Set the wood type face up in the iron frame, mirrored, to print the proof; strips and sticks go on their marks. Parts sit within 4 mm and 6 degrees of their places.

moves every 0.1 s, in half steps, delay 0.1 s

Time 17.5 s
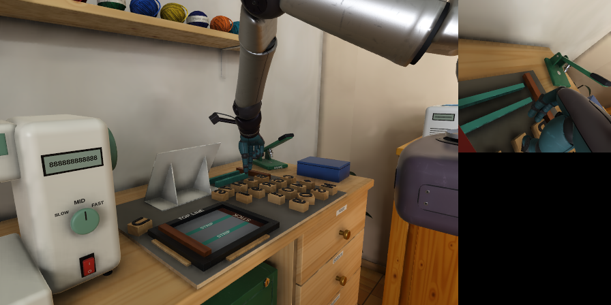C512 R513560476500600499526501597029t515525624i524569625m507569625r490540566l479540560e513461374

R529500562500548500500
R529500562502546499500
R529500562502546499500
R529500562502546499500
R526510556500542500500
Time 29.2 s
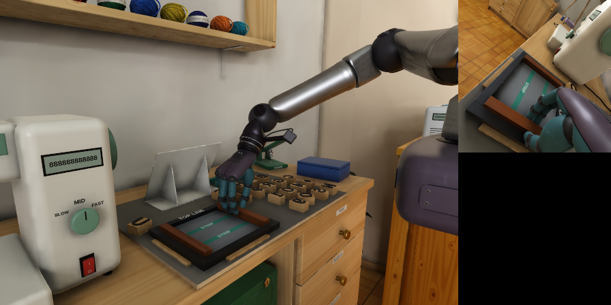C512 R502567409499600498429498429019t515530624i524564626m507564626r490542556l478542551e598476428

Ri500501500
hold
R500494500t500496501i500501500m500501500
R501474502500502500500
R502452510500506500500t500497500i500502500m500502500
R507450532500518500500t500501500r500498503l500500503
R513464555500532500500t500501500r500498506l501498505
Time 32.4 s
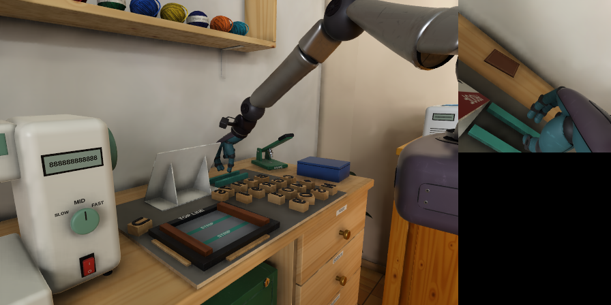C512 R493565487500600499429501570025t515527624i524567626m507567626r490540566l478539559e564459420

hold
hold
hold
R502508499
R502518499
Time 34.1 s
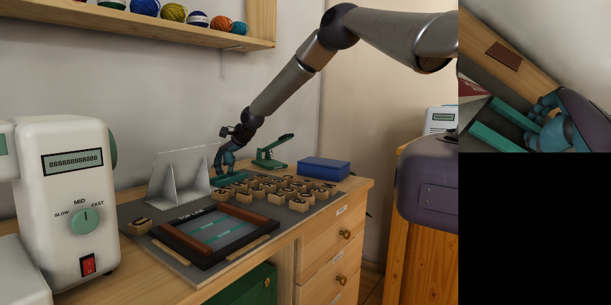C512 R493570488500600500429500570013t515532624i524560626m507560625r490540566l478539559e564463421

Rt500504500i500494500m500495500
Rt500502499i499498499m500499499
Rt501507498i499497498m499498498r500500499
Rt501512496i499495497m499497497r500500497l501500497
Rt501512496i499494498m499495498
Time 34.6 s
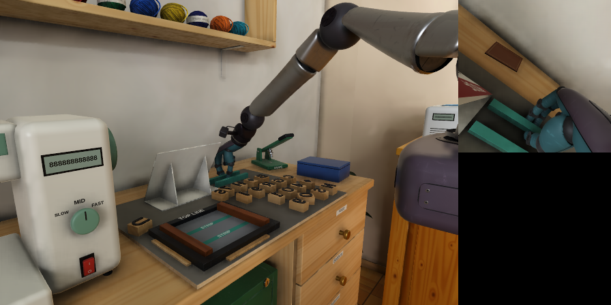C512 R493570488500600500429500570009t515533624i524557625m506557625r490540565l478539559e564463421

R502484499m500495498r500500497
R502462499r500500497l501501498
R511440491501502502500l501501498
R528430479r500500497l500500498
R553442462499500503500l500500498
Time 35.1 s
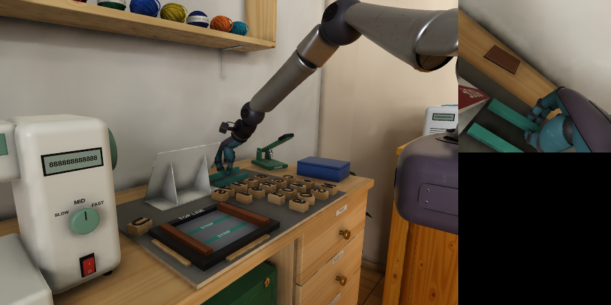C512 R494564487500600500429500571008t515534624i524557626m506557625r490540560l479540555e566456419

R578468445r500501497l500500498
R588492425496500502500
R581502411494500502500l500501498
R555504396
R523502386497500503500r499501499
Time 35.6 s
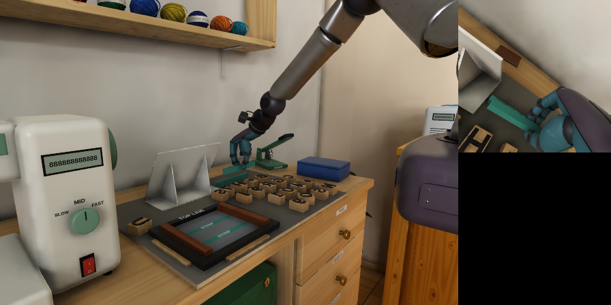C512 R510559473498600498429500571008t515534624i524557626m506557625r490541557l479540552e577442414

R492500379
R469498378r500501499l500501499
R457496379498500501500
R453496381
R454494383498500501500
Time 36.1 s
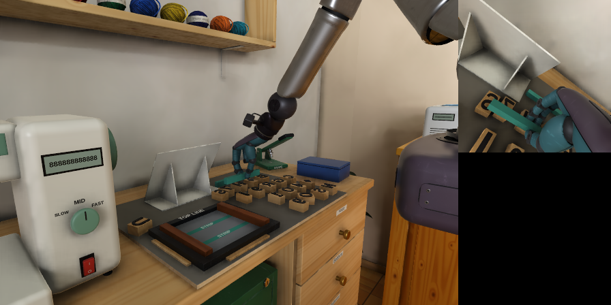C512 R506559448496600497429499571008t515534624i524557626m506557625r490542556l478542551e562431401

R454496383
R454496383498500501500
R453496381
R453496381498498501500
R453494381
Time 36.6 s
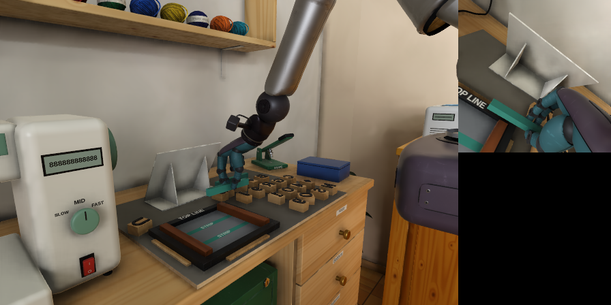C512 R496559422496600496429500571008t515534624i524557626m506557625r490542556l478542551e546426382

R455496384498500501500
R457498390
R465510408
R476524439
R488530468
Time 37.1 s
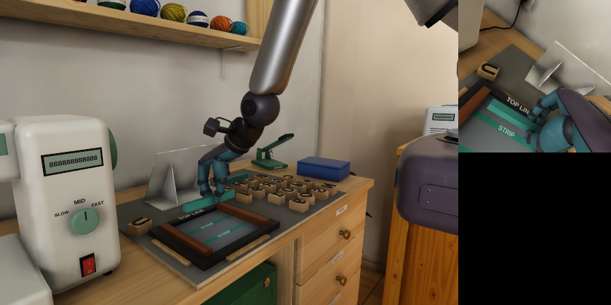C512 R486559399496600496429500571008t515534624i524557626m506557625r490542556l478542551e534426364

hold
R500508496
hold
hold
hold
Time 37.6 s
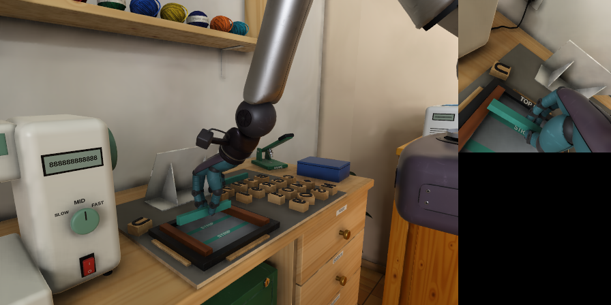C512 R485563396496600495429500571008t515534624i524557626m506557625r490542556l478542551e532428363

R506498499503504507500
R509500501507508510500
R509508501508508509500
R506518499
R505516502
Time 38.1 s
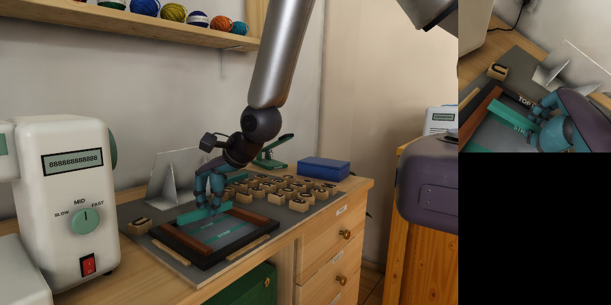C512 R486564396491600499432494573008t515534624i524557626m506557625r490542556l478542551e530430363

R507510506
R506510504502500499500
R503514501505500496500
R499518498508500492500
R499518498508500492500
